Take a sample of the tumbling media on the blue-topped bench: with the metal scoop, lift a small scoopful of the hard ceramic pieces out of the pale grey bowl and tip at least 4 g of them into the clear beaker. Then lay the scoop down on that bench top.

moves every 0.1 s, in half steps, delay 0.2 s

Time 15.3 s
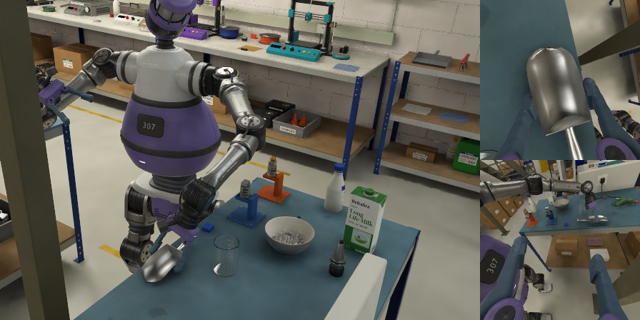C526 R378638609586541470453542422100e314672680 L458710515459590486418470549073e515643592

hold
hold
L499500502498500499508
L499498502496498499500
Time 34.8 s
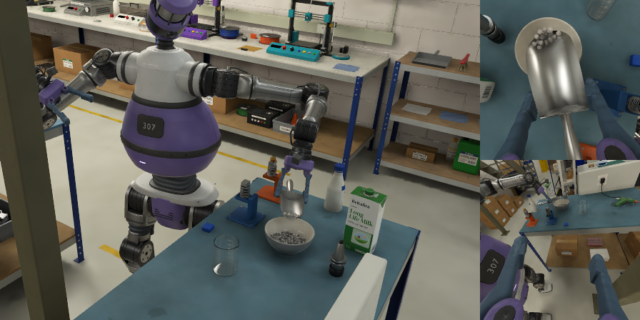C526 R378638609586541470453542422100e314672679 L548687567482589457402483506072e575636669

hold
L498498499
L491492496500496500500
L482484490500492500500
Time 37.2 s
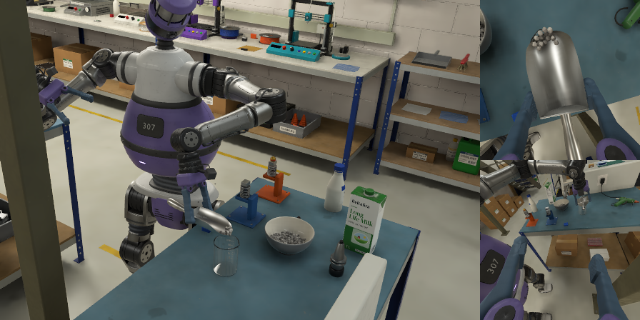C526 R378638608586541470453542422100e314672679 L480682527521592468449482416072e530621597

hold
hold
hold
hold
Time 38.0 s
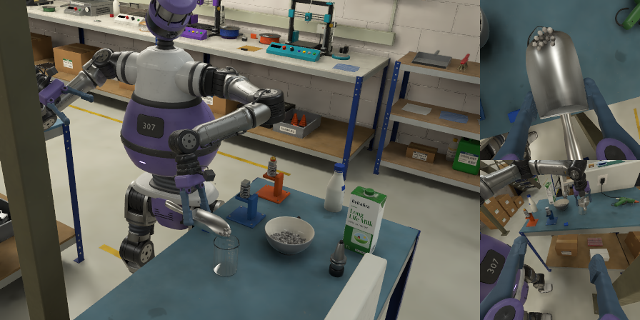C526 R378638609586541470453542422100e314672679 L479683527521592468451482415072e528621596

hold
hold
hold
hold
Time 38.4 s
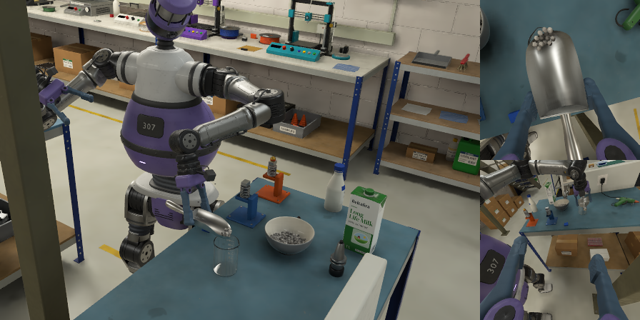C526 R378638609586541470453542422100e314672679 L480683527521592468451482415072e529621596

L498496499502498504500
L496490495506494509500
L496484492509490518500
L495478489512486525500
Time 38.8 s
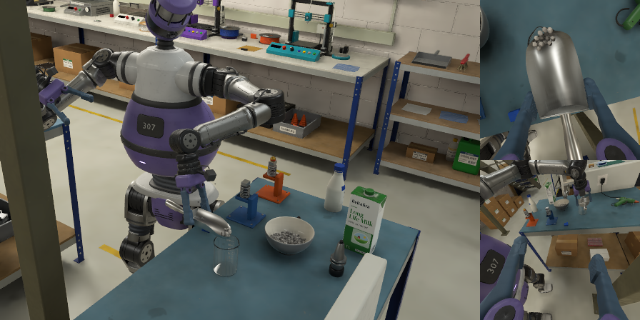C526 R378638609586541470453542422100e314672679 L479682526519594470453482413072e528621596

L499476487512484528500
L500476486513482531500
L501476484512482532500
L504476483510482531500
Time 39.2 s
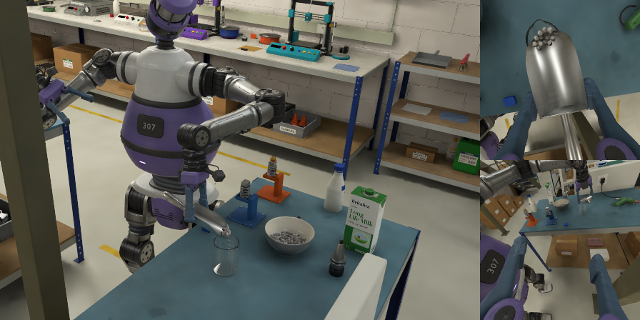C526 R378638609586541470453542422100e314672679 L479677524504598479466482408072e529621596

L507478483510484531500
L509480484509484533500
L513480485507482532500
L516480484507482532500
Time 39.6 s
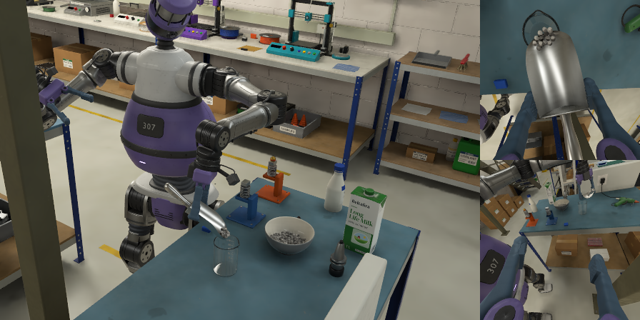C526 R378638609586541470453542422100e314672679 L480673520482597487483484403072e530623597

L515482486506482533500
L516484487504482532500
L518484488503482534500
L517486490503484534500
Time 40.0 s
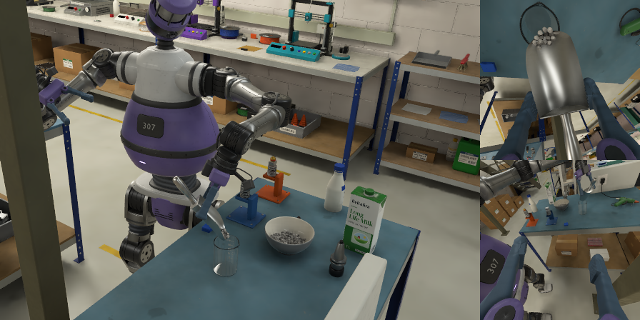C526 R378638609586541470453542422100e314672679 L483668517460591487501486401072e533625598

L517486490502484533500
L517488490499482533500
L516490494499482533500
L515492496499482533500
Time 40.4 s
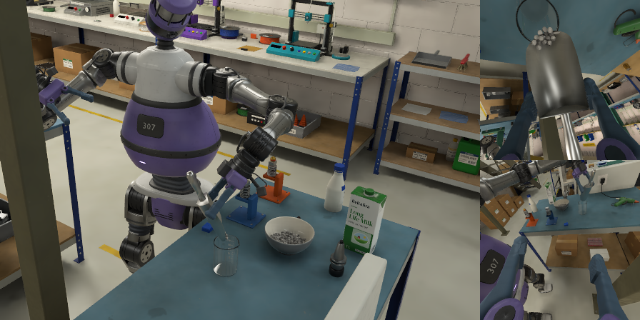C526 R378638609586541470453542422100e314672679 L487665514440578482517490402072e538628601

L513494495498482535500
L513496495496484534500
L517498497494484533500
L517500500493484534500
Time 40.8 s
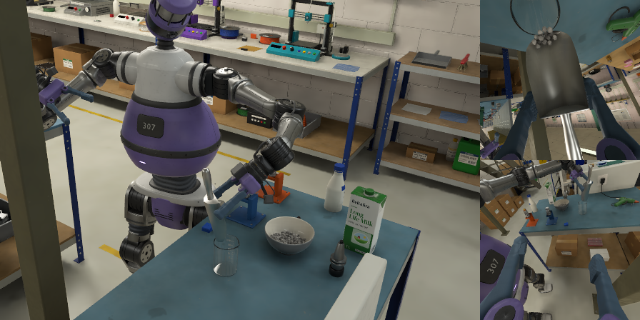C526 R378638609586541470453542422100e314672679 L491664513423557470533496406072e547634608

L520500502493488534500
L524500504492494533500
L525498506493498531500
L525498506494498530500
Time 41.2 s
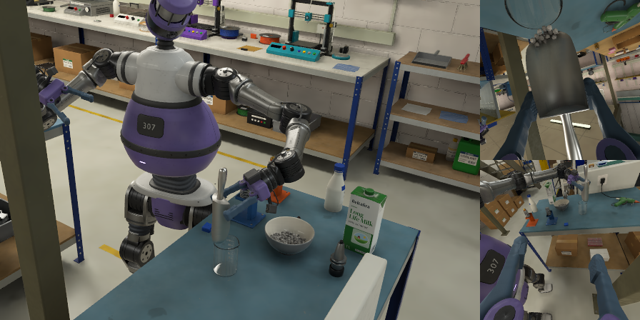C526 R378638609586541470453542422100e314672679 L495664513415534461542501409072e553639614

L523498506493500527500
L521500505493500524500
L517500504493500520500
L510500502496500512500
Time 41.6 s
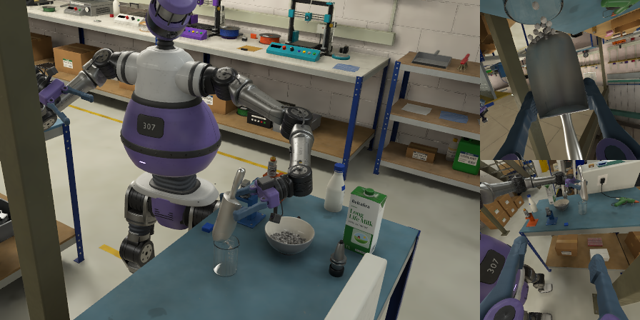C526 R378638609586541470453542422100e314672679 L500663514410516459542505410072e554643616

L505500503500500507500
hold
L500500500500500500500
hold
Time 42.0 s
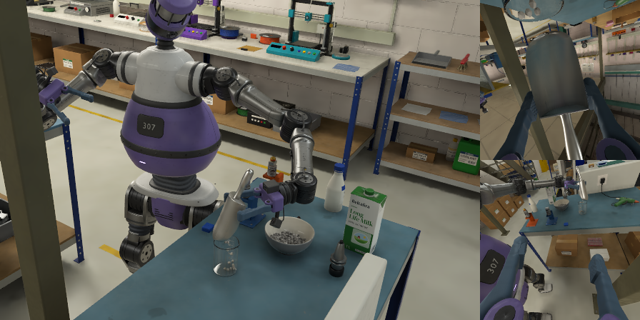C526 R378638609586541470453542422100e314672679 L502664515409507458542507410072e553645617

hold
hold
hold
hold
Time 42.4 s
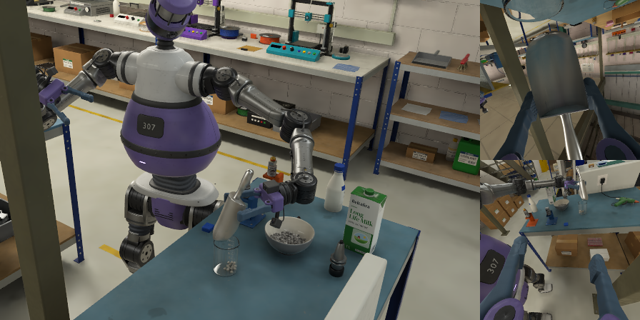C526 R378638609586541470453542422100e314672679 L502664515409507458542506410072e553645617

L497498500
hold
hold
L500500500
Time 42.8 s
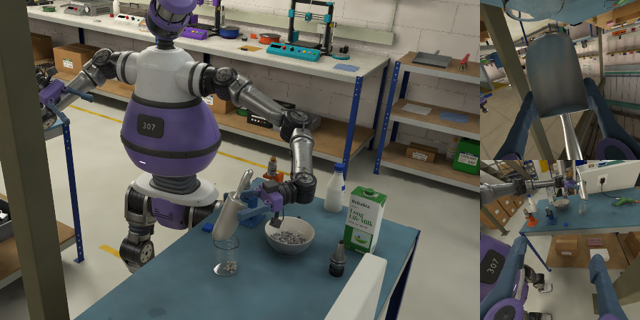C526 R378638609586541470453542422100e314672679 L502664515409507458542506410072e553645617

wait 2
L503498500499500494500
L504494498496498488500
L509488494492496480500
L512486494488496472500
L514488490486496468500
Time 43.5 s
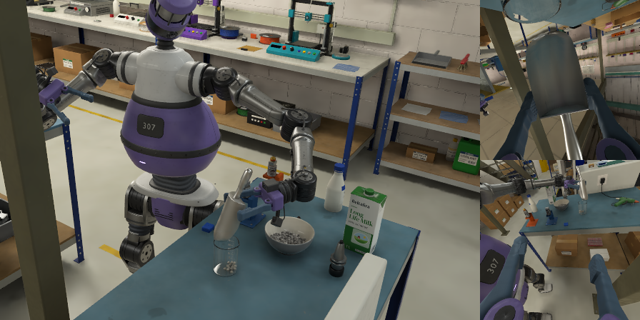C526 R378638608586541470453542422100e314672679 L503663514411512457543502410072e555643618

L514490490487498466500
L514494490487500466500
L517496490485500465500
L517500490485500465500
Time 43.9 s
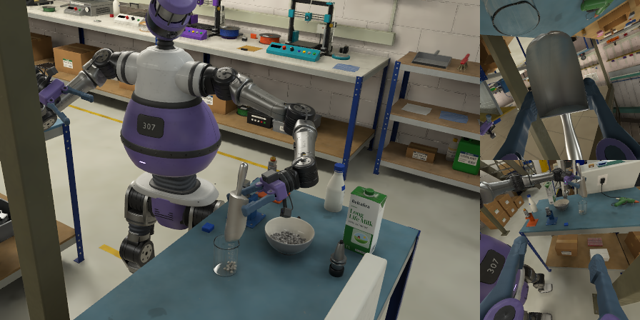C526 R378638609586541470453542422100e314672679 L505661513416527454544484411072e556639618

L517504490487502466500e500482497
L517506490487504466500e497484493
L518510488487504466500e496490495
L518514488487506466500e495494494
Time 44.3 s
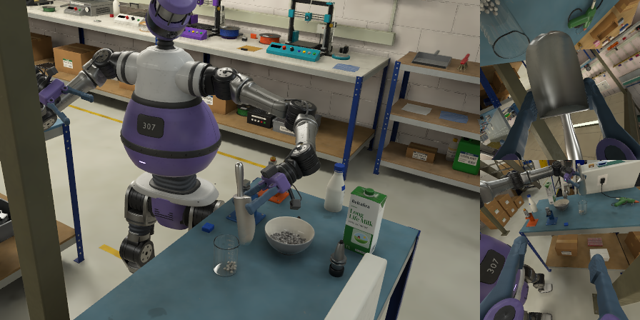C526 R378638609586541470453542422100e314672679 L509661510425543450536464414072e556636618

L517516490487508466500e494492491
L517518490487508466500
L520520489488510468500
L520524489488510468500
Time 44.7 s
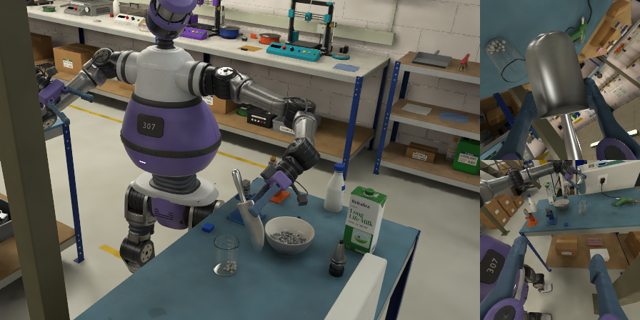C526 R378638609586541470453542422100e314672680 L513664508435556449520448417072e555634616

L517528490490512466500
L517530490490514466500
L517530490491514467500
L517532490491514467500
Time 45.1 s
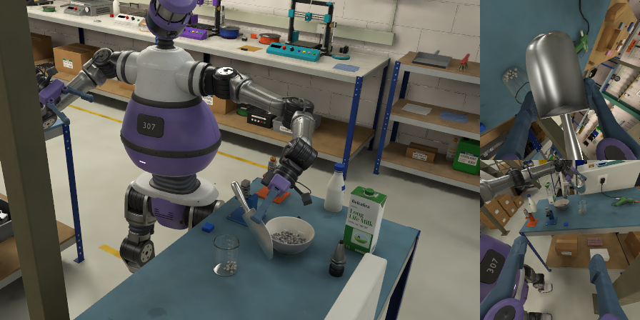C526 R378638609586541470453542422100e314672680 L517669506447567448498438422072e553633614

L516534491493514468500
L517534493493516468500
L516536491493518468500
L516538491495518469500
